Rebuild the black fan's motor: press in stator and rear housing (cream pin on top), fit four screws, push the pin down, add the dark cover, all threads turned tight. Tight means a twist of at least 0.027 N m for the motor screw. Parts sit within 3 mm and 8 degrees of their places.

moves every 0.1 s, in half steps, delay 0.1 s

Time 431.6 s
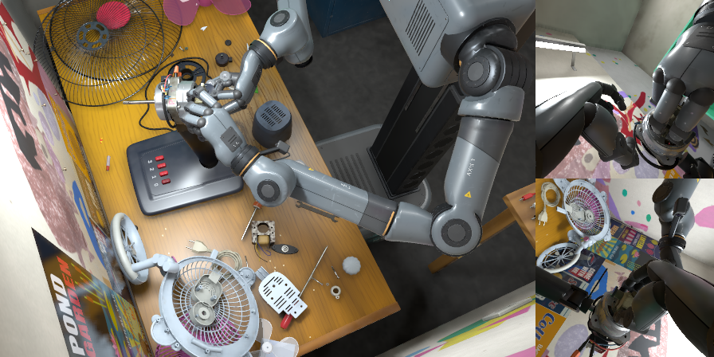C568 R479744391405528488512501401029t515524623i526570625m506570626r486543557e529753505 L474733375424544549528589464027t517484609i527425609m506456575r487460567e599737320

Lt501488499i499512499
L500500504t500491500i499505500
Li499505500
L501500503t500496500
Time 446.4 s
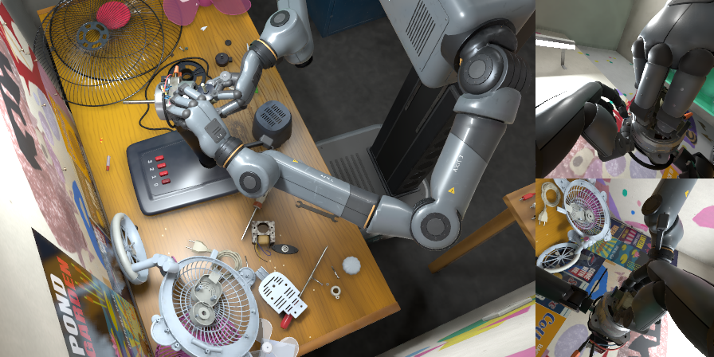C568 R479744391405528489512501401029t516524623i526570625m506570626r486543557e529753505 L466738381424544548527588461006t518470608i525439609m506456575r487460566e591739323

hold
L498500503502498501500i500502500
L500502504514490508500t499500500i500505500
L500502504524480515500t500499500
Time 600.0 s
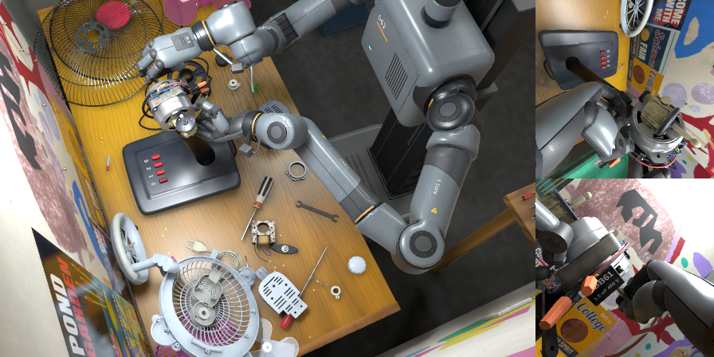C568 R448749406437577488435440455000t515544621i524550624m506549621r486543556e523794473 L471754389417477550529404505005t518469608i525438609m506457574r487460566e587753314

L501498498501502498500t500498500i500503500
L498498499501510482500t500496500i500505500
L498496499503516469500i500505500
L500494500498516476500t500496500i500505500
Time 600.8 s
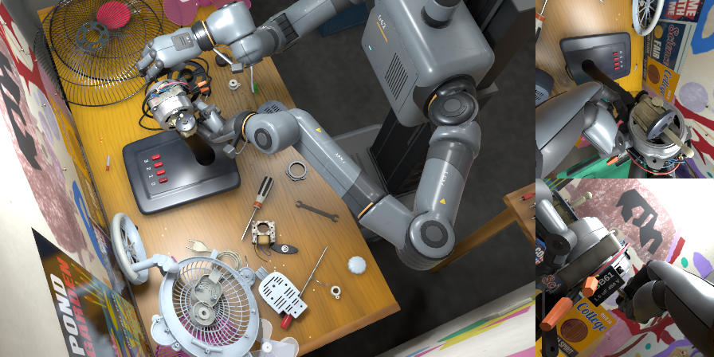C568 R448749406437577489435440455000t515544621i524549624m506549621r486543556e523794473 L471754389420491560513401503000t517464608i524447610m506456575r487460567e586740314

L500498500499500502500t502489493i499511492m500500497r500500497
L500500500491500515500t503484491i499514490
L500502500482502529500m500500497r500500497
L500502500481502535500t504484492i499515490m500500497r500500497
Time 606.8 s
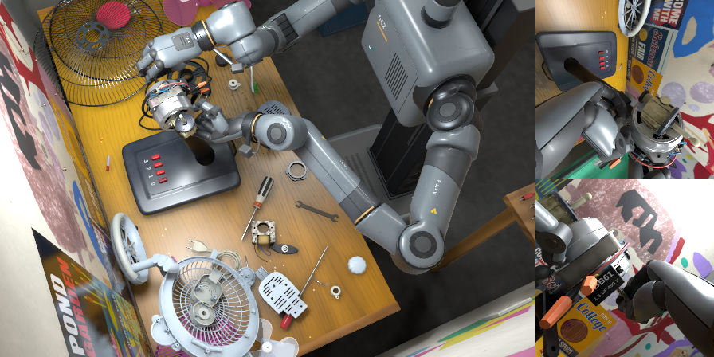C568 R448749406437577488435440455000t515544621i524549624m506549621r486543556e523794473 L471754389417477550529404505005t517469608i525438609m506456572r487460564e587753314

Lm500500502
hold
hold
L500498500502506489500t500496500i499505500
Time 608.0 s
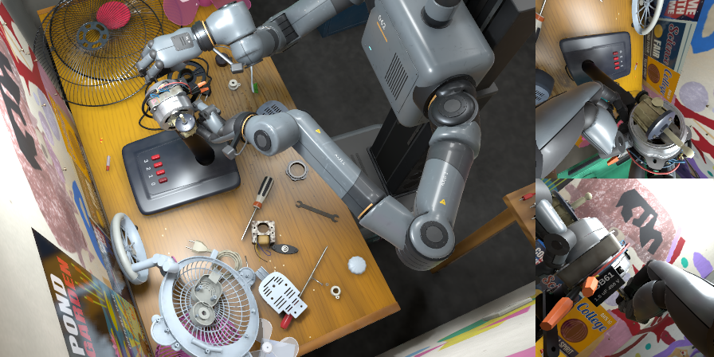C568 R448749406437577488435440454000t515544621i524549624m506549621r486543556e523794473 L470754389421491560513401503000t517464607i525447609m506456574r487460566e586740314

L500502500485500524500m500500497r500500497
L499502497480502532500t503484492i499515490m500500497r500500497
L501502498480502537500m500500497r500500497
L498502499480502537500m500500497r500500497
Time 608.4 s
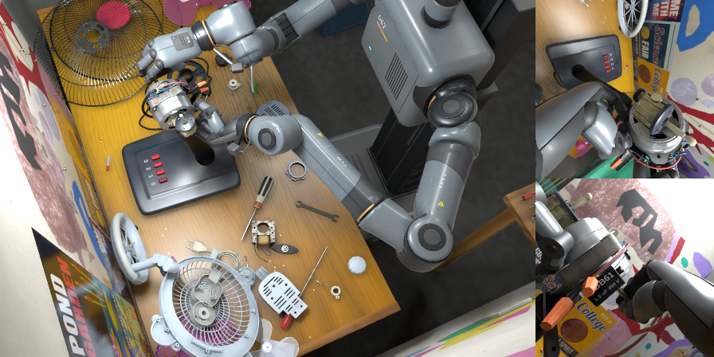C568 R448749406437577488435440455000t515544621i524549624m506549621r486543556e523794473 L470754389423484562530406513000t516463607i524447609m506456570r487460562e588747313

L498504499480502537500
L498502499477502538500t504484491i499515489m500500497r500499497
L497502498477500538500
L499500497485500528500m500500497
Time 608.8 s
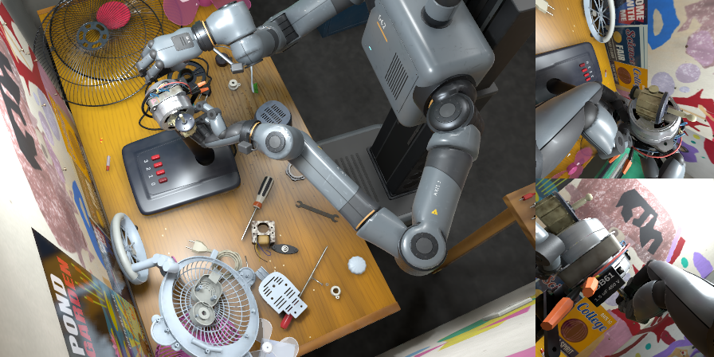C568 R448749406437577488435440454000t515544621i524549624m506549621r486543556e523794473 L470755389430474567555420526000t517464608i524447609m506456566r487459558e588760314

Lm500499498r500499499
L500498500498500503500
hold
hold
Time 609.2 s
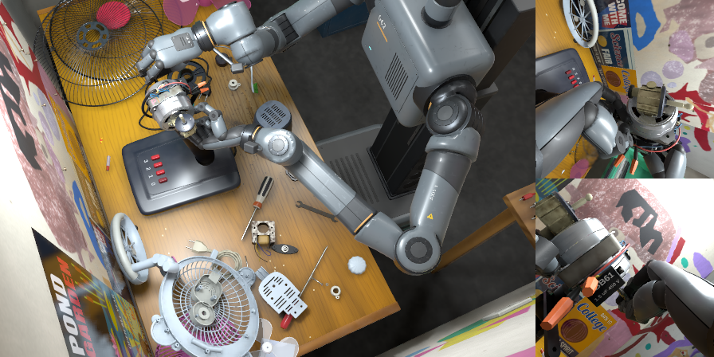C568 R448749406437577488435440454000t515544621i524549624m506549621r486543556e523794473 L470755389433471568561427529000t518464608i524447609m506455564r487458557e589763315

L501498498499500502500t501489494i499510494r500499500
Lt500497499i500502499r500499500
Lt500501500i500499500r500501500
L501496498503500499500t500502500i500498500r500501500
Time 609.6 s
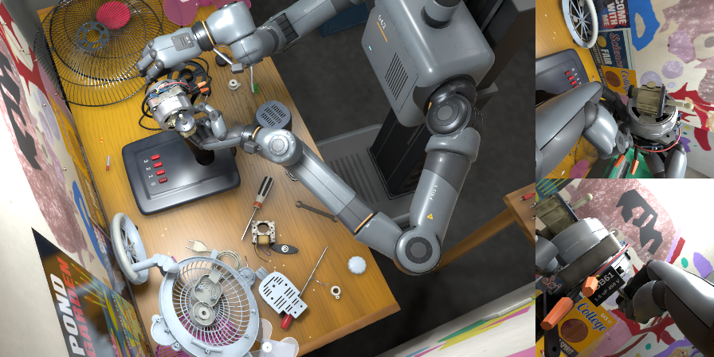C568 R448749406437577488435440454000t515544621i524549624m506549621r486543556e523794473 L470755389433471568562427530000t518464608i524447609m506455564r486457557e589763315

L503496499520496482500t500503500i500497500
L506496501539490463500t500503500i500496500
L507496504545486453500t500504500i501492501m500501503r500501502
L507496504542486453500t500502500m500500506r500501505
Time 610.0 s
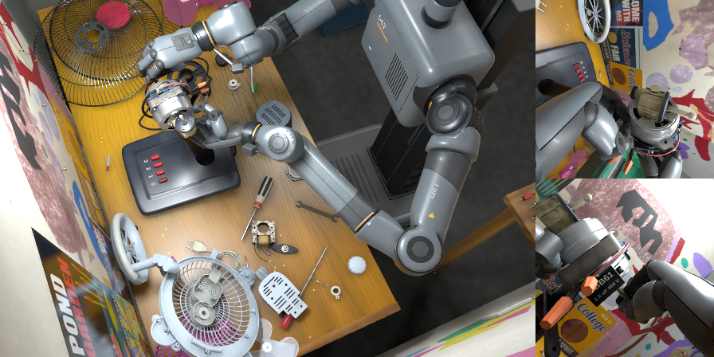C568 R448749406437577488435440454000t515544621i524549624m506549621r486543556e523794473 L470754389424471559546413517001t518467608i525444609m506455564r487458557e588757314

L505496503527490472500m500500506r500501507
L503498502509496489500i500499500m500500506
L503500499m500501505r500500504
Lr500500503
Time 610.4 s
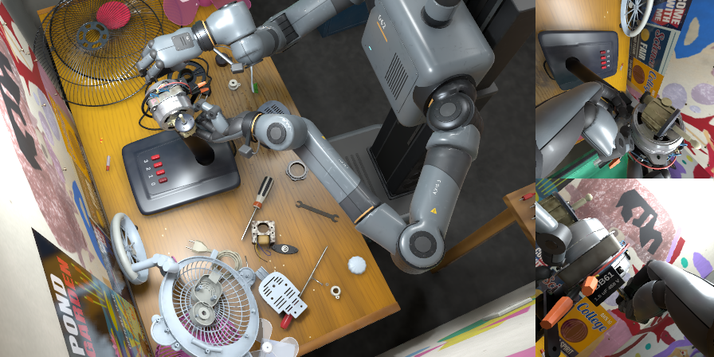C568 R448749406437577488435440455000t515544621i524549624m506549621r486543556e523794473 L470754389416477550529404505005t518469608i525438609m506456572r487460564e587753314

L502498501501502498500t500496500i500503500m500500502
L500496500500510484500t500495500i500506500
L498494499502516471500
L501494498501516475500t500497500i500506500
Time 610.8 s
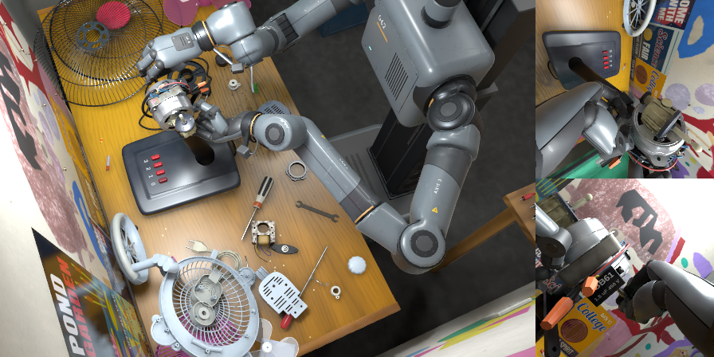C568 R448749406437577488435440454000t515544621i524549624m506549621r486543556e523794473 L470754389417484554521402503000t518465608i525443609m506456575r487460566e586744313

L502498501497512486500t500502500i500506500
L502498501496508495500t500501499i500502499
Lt501495497i500504496m500500498r500500499
Lt502489495i500509493m500500497r500500497
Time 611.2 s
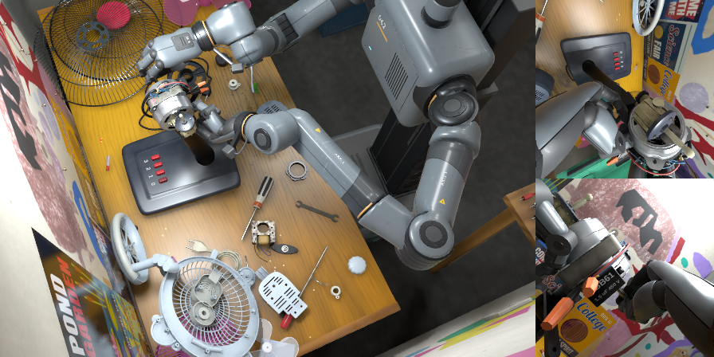C568 R448749406437577488435440455000t515544621i524549624m506549621r486543556e523794473 L470754389421492560513401503000t517465607i524447609m506456575r487460566e586740314

L500500500498500503500t502486492i499513490m500500497
L501502498491500515500m500500497r500500497
L501502498485500528500t503485493i499515490m500500497r500500497
L501504498481502535500t504484492i499515489m500500497r500500497
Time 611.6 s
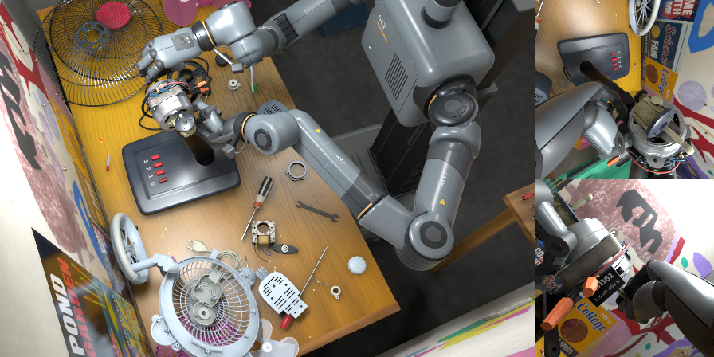C568 R448749406437577488435440455000t515544621i524549624m506549621r486543556e523794473 L470754389422488561520402507000t517463607i525447609m506456571r487460563e587743313

L499504497478502536500m500500497r500500497
L498504499478502536500m500500497r500500497
L498504499480502537500
L497502498479502539500m500500497r500499498
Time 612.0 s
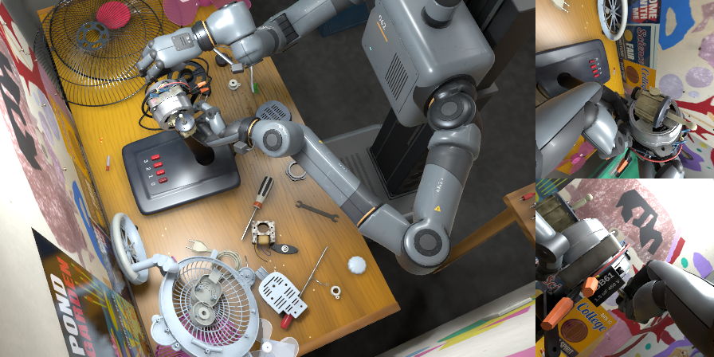C568 R448749406437577488435440455000t515544621i524549624m506549621r486543556e523794473 L470754389427478565545413521000t517463607i524447609m506456567r487460559e588754313

L498502496481500535500e505556508
L499500497486500522500
Lm500499499r500499499
hold
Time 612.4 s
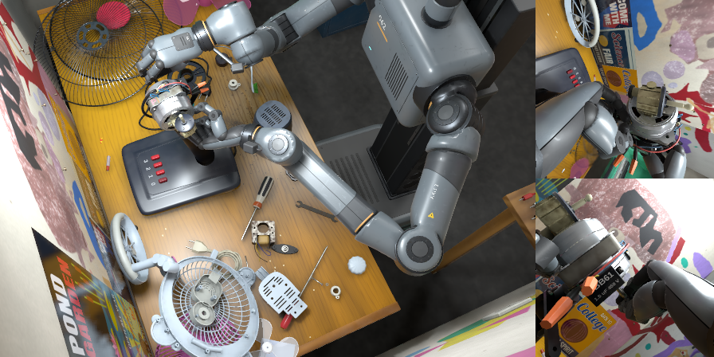C568 R448749406437577488435440454000t515544621i524549624m506549621r486543556e523794473 L470755389433471568562427529000t518464608i524447609m506456564r487459557e589761314

hold
Lt501491496i499508495
L500498500501500503500t501500500i500501500m500501500
Lt500501500i500499500
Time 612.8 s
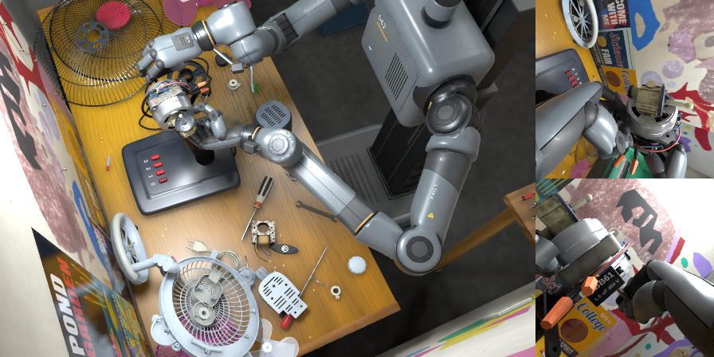C568 R448749406437577488435440455000t515544621i524549624m506549621r486543556e523794473 L470755389433471568562427529000t518464608i524447609m506455564r487458557e589762314

L501496498503500499500t500502500i500498500
L503496499519496481500t500503500i501497500
L506496501537490462500t500503500i500496501
L508496502545486453500t500503500i501492501m500500504r500501504
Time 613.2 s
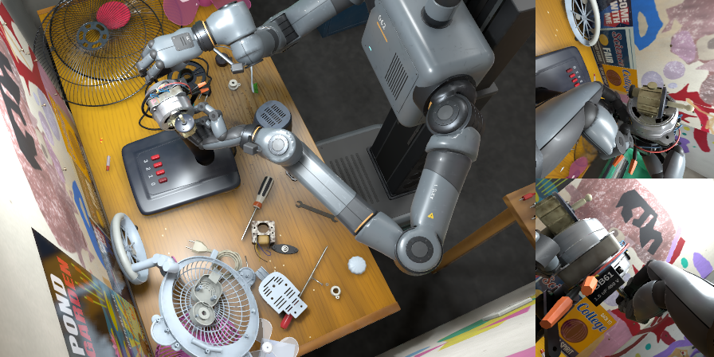C568 R448748406437577488435439454000t515544621i524549624m506549621r486543556e523794473 L470754389429470564554419523000t518466608i525445608m506456564r487458557e588757314

L507496504544484454500m500500506r500502506
L505498503528490470500t499501500i500497500m500500506r500502506
Lm500500506r500501505
Lm500500505r500500504
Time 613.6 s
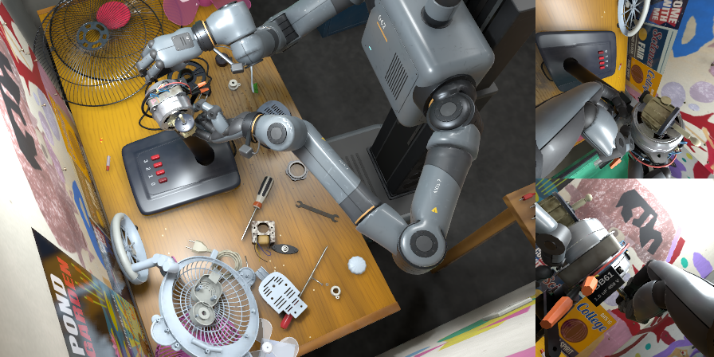C568 R448749406437577488435439455000t515544621i524549624m506549621r486543556e523794473 L470754389417477550529405504005t518469608i525439609m506456570r487460563e587751313

hold
Lm500500502
Lr500500501
hold
L500498500
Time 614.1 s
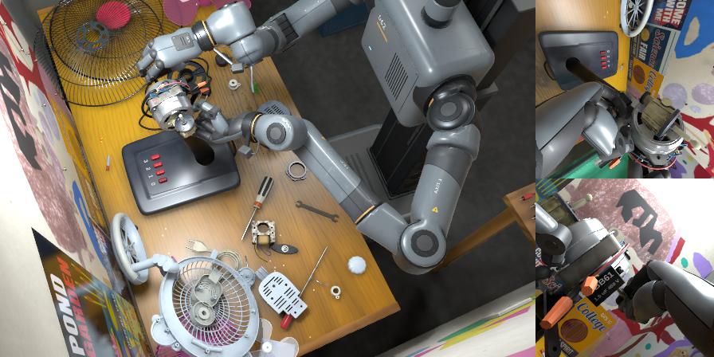C568 R448749406437577488435440455000t515544621i524549624m506549621r486543556e523794473 L470754389417477550529404505005t517469608i525439609m506456575r487460567e587751313

hold
hold
hold
Re498496499 L501498498501508482500t500495500i499505500e498462499
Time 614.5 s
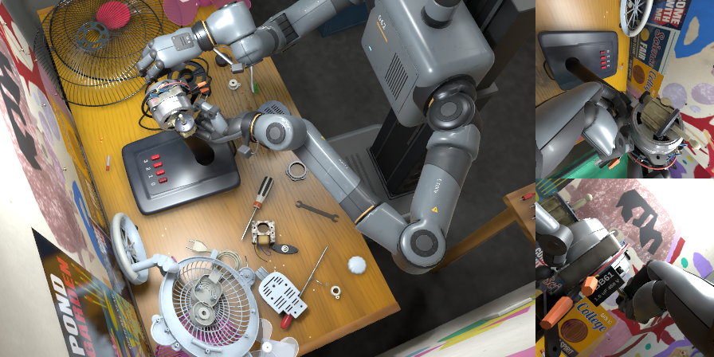C568 R448749406437577488435440455000t515544621i524549624m506549621r486543556e523794473 L470754389417477550529405505005t517469608i525439609m506456575r487460567e587751314

L501494498504516467500
L502492501499518474500i499506500
L501496503496514488500t500501500i499506500
Lt500503500i499506500
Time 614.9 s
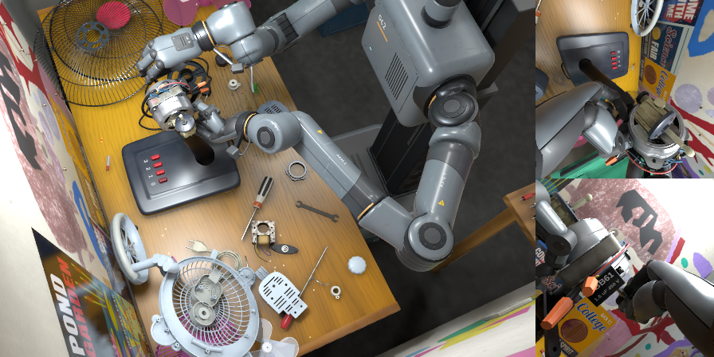C568 R448749406437577488435440455000t515544621i524549624m506549621r486543556e523794474 L470754389420490559514401503000t517464608i525445609m506456575r487460567e586740314

Lt501497498i500504497m500500499r500500499
Lm500500498r500500498
L500496500499500502500t501494498i500503497m500500497
L500500500491500515500i500505498r500500498
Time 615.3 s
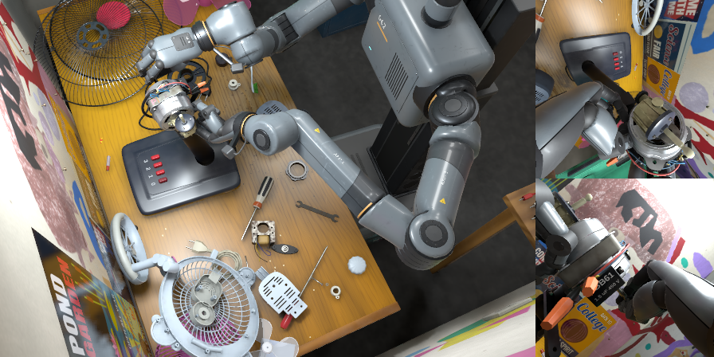C568 R448749406437577488435440454000t515544621i524549624m506549621r486543556e523794474 L470754389421491560513401503000t517464607i524447609m506456573r487460565e586739314

L498502499484502530500t501494499i499506497m500500498r500499498
L501502498481502535500t501494498m500500498r500499498
L499502497478502536500t502493498i500507496m500500498r500499498
L498502499478502536500
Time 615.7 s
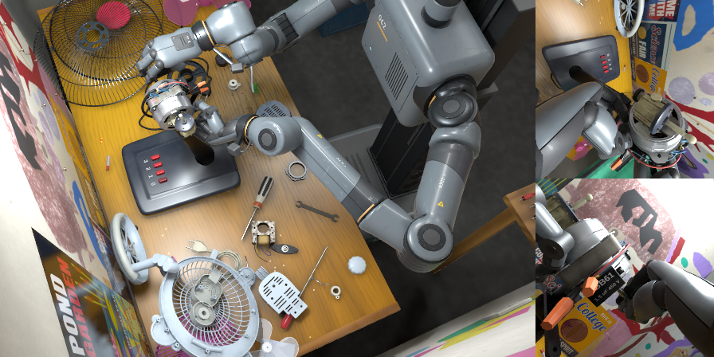C568 R448749406437577488435440454000t515544621i524549624m506549621r486543556e523794474 L470754389424483563533407514000t517464608i524447609m506456570r487459563e587747313

L498502499480502537500t501492496i499508495m500500499r500500498
L497500498480502537500
L497500498481502535500t501490495i499509494m500500498
L498500499488500523500
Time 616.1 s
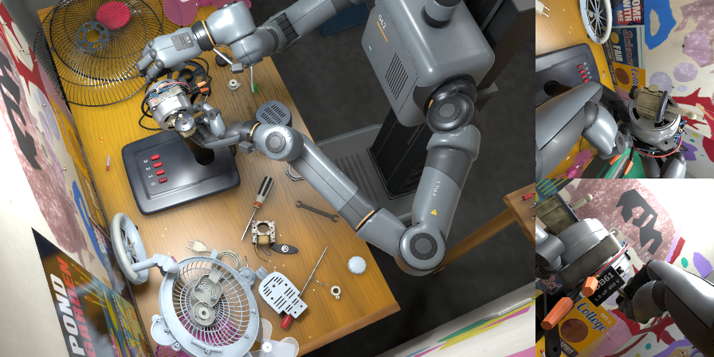C568 R448749406437577488435440455000t515544621i524549624m506549621r486543556e523794474 L470755389431473567557422527000t517464608i524447609m506456569r487459561e589760314

L500498500495500509500t501489494i499510494r500500499
hold
Lt501488493i499511493m500499499r500499499
Lt501490495i499508495m500500499
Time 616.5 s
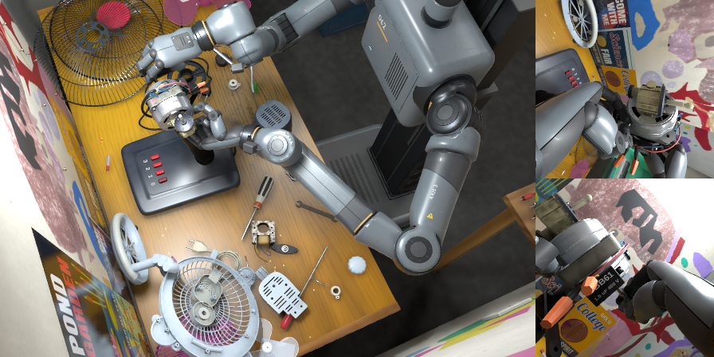C568 R448749406437577488435440455000t515544621i524549624m506549621r486543556e523794474 L470755389433471568562427529000t517464608i524448609m506456568r487459560e589762315

L501496498499500502500t501497499i500503499r500501500
Lt500501500i500499500m500501501r500501501
Lt500502500i500498500m500500501e498494499
L500496500503498499500t500503500i500497500e498482496
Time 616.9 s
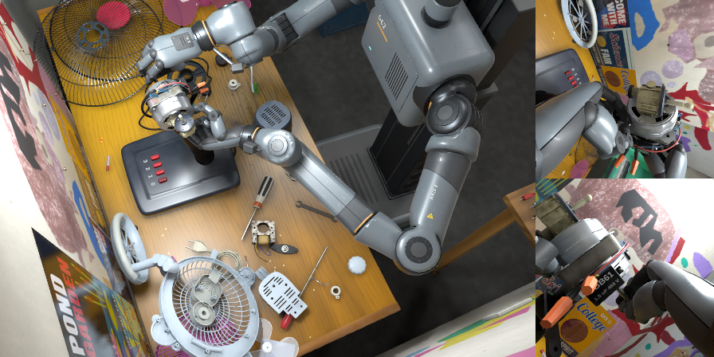C568 R448748406437577488435440455000t515544621i524549624m506549621r486543556e523794473 L470755389433471569562427529000t517464608i524447609m506457567r487459560e589762314

L503496499520494482500t500503500i500497500e496468495
L504496500539490463500t500506500i501492500m500500501r500500501
L508496502548486452500t500506500i501492501m500500504r500500503
L507498504542486453500t500502500i501493501m500500505r500501504
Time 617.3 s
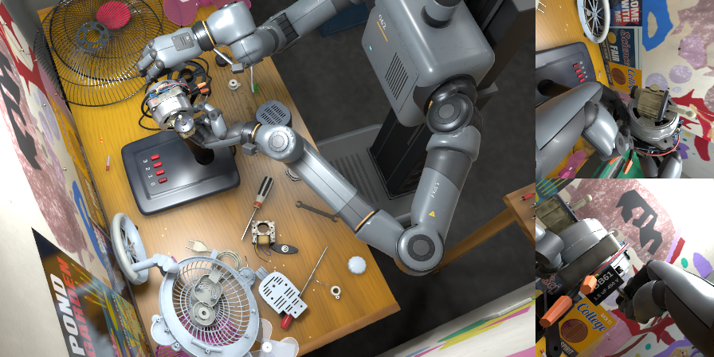C568 R448748406437577488435440455000t515544621i524549624m506549621r486543556e523794474 L470754389425471559547413517004t517469608i525441608m506456568r487459561e588754313

L505498503526492469500t500498500i500498500m500500505r500501504
L504498500509496489500i500501500r500500503
L503500499m500500502
L503500499500500500500
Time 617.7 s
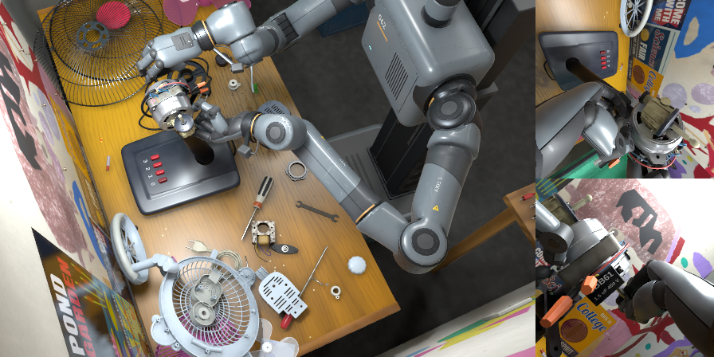C568 R448749406437577488435440455000t515544621i524549624m506549621r486543556e523794474 L470754389416477550529404505005t518469608i525438609m506456574r487460566e587750313

Lr500500501
hold
L500498500499502497500t500499500i500503500
L499498502501510487500t500496500i500505500
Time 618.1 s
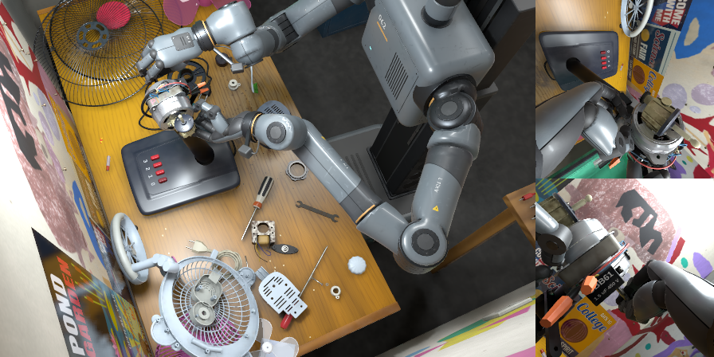C568 R448749406437577488435440455000t515544621i524549624m506549621r486543556e523794474 L470754389417477550529404505004t518468608i525439609m506456575r487460567e587749313

L497496501504520474500i500505500
L498494499501520475500t500496500i500505500e499410506
L500494500498516485500t499500500i500505500
L500496500497508493500t500503500i500505500
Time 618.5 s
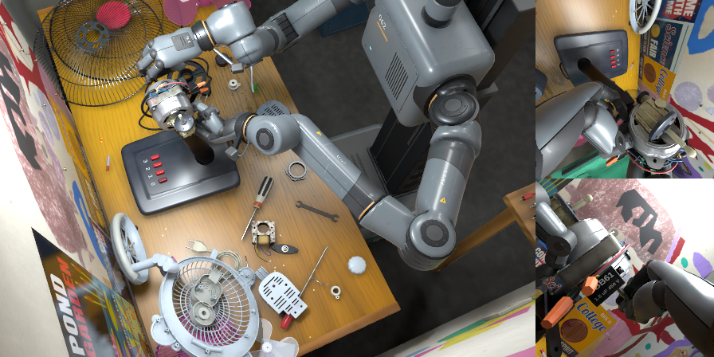C568 R448749406437577488435440455000t515544621i524549624m506549621r486543556e523794474 L470754389421489560515401501000t517464607i525445609m506456575r487460567e587734314

Lt501499499i500502498r500500499
Lt502492497i500507495m500500497r500500497
Lt502486494i499511492
L500500500494502510500i499513491m500500497r500500497
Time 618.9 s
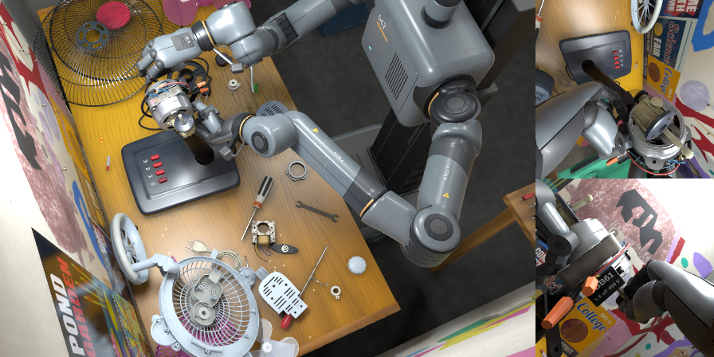C568 R448749406437577488435440455000t515544621i524549624m506549621r486543556e523794474 L470754389422491562513401502000t517464607i525447609m506456573r487460565e587734314

L500502500485502524500t502492496i499509494m500500497r500500497
L498502499482502534500t503491496i499510493m500500497r500500497
L498502499480502537500t502493496i499509494m500500497r500500497
L499502497480502537500t502491495i499510493m500500497r500500497
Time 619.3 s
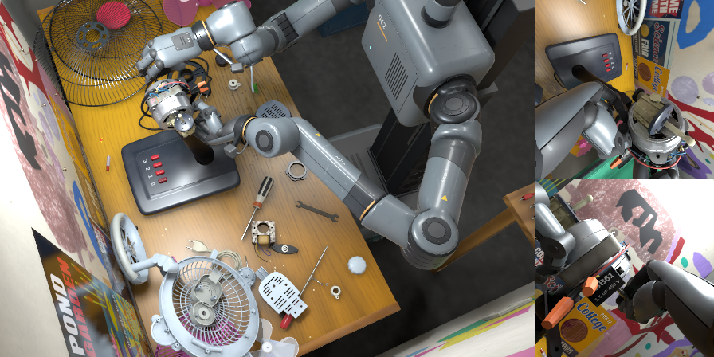C568 R448749406437577488435440455000t515544621i524549624m506549621r486543556e523794474 L470754390425483564531406511000t517464607i525447609m506456569r487460561e588741313

L498502499480500537500t502489494i499511492m500500497
L497502498480500537500t502487493i499512491m500500497r500499498
L497500498480502537500t503485492i499514490m500500497r500499498
L498500496485502528500m500499498
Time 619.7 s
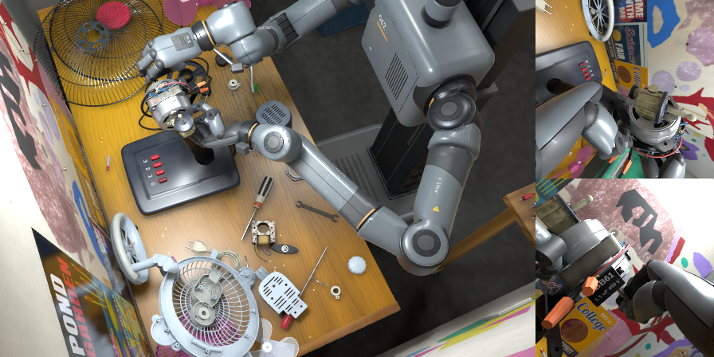C568 R448749406437577488435440455000t515544621i524549624m506549621r486543556e523794474 L469754390432473568555420524000t517464607i524447608m506456565r487459558e588756313

L499498497493500515500r500499499
Lt502484491m500499499
hold
Lt502485491i499513491
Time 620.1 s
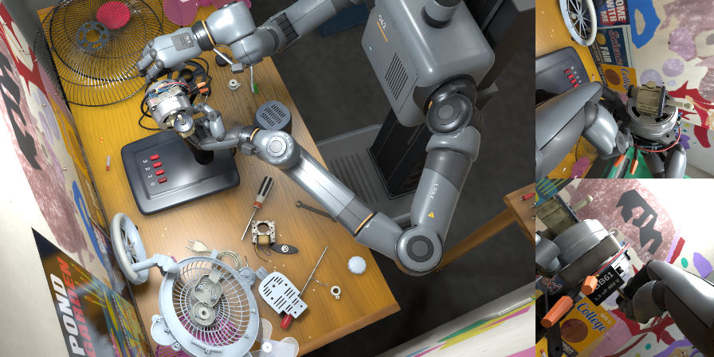C568 R448748406437577488435440455000t515544621i524550624m506549621r486543556e523794473 L470755389435470570563427527000t518464607i524447608m506455563r487458557e589760314

L498496499499500502500t501493496i500507496
Lt500501500i500501500
Li500499500
L501496498499500502500t500502500i500498500
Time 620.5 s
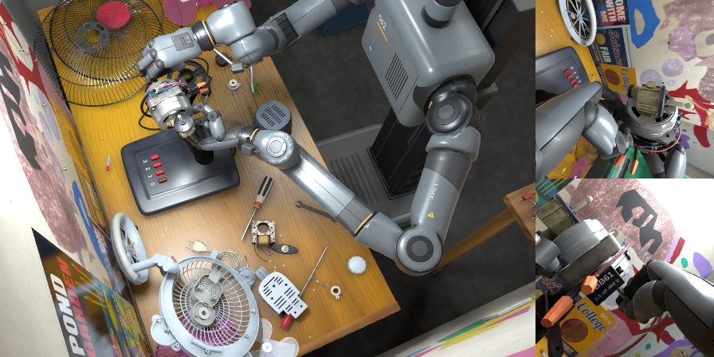C568 R448748406437577488435440455000t515544621i524549624m506549621r486543556e523794473 L469755389435470570563427527000t518465607i524447608m506455563r487458557e589760314

L503494499512498488500t500503500i500496500
L504494500531492468500t500504500i500495500
L506496501542488453500i501492501m500501505r500501504e494452494
L507498504545486450500i501493501m500502507r500502506
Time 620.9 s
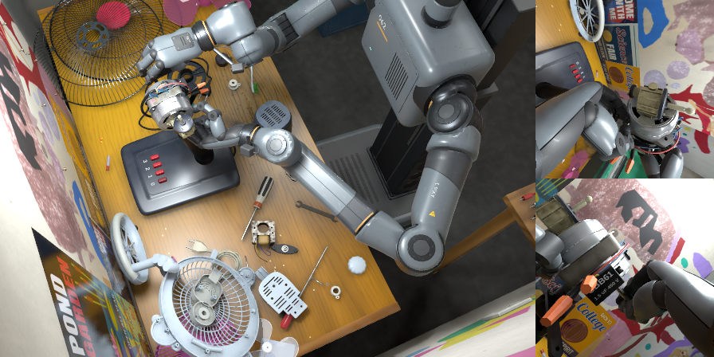C568 R448748406437577488435440454000t515544621i524550624m506549621r486543556e523794473 L470754389428470563550415518003t518468607i525443608m506455563r487458557e588754313

L507498504533488461500t499500500i500496501m500502507r500502506
Li500500501m500500506r500501505
L503500499503498495500i500501500m500499504r500500504
Lm500499503
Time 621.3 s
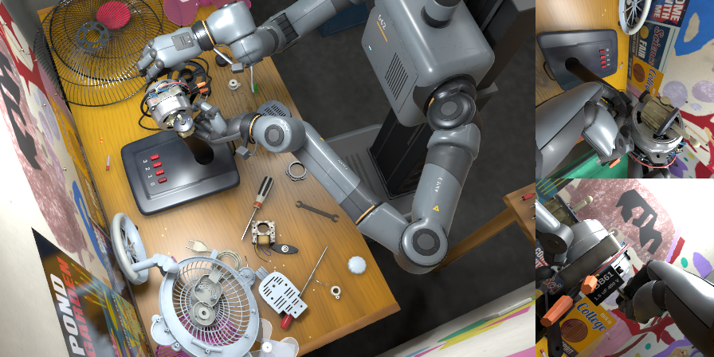C568 R448749406437577488435440455000t515544621i524549624m506549621r486543556e523794473 L470754389418477552529405504005t517469607i525438609m506457572r487460565e587749313

hold
L500498500499504497500t500497500i500504500m500500501r500500501
Re499498497 L500498500501512482500t500496500i500505500e500438500
L500496500502516471500t500496500i499505500e501398503
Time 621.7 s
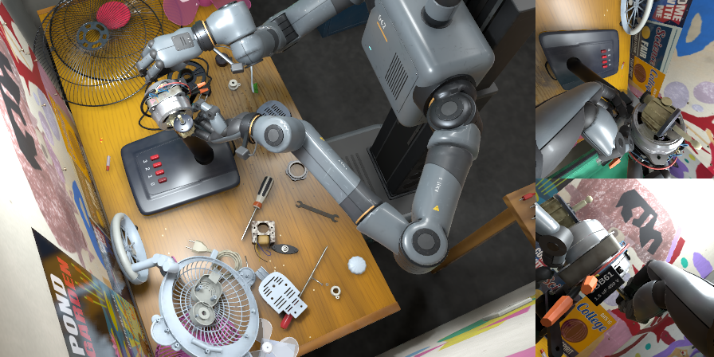C568 R448749406437577488435440455000t515544621i524549624m506549621r486543556e523794473 L470754389418479554526404503002t517467607i525441609m506456575r487460567e587744313

L501492498499514478500t500497500i499505500
L500496500496512488500t500502500i499505500
Li500505500
Lt501497499i500503498m500500499r500500499
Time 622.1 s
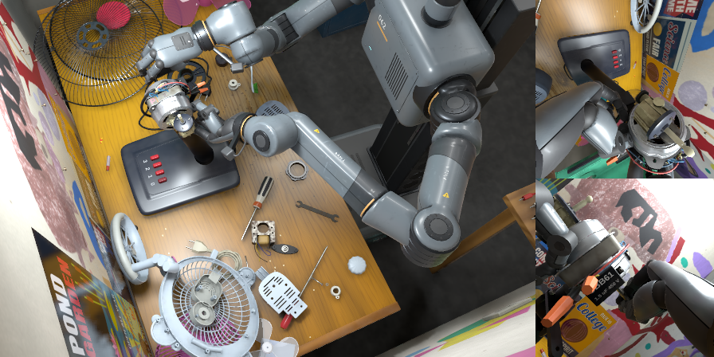C568 R448749406437577488435440455000t515544621i524549624m506549621r486543556e523794473 L470754389422491562513401502000t517465607i524447609m506456575r487460567e587733314

Lt502490496i500507494m500500497r500500497
L500496500498500503500t502485493i499512491
L500500500491500515500t502487494i499512491m500500497r500500497
L500502500485502528500t503486494i499514491m500500497r500500497
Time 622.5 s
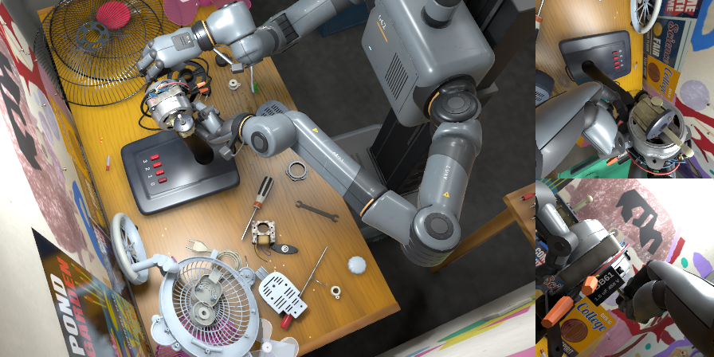C568 R448749406437577488435440455000t515544621i524549624m506549621r486543556e523794473 L470754389422490562515401504000t516464607i524447609m506456572r487460564e587734314

L501502498481502535500t504486493i499514490m500500497r500500497
L499502497480502537500t504484492i499516489m500500497r500500497
L498502499480502537500m500500497r500500497
L497502498480502537500m500500497
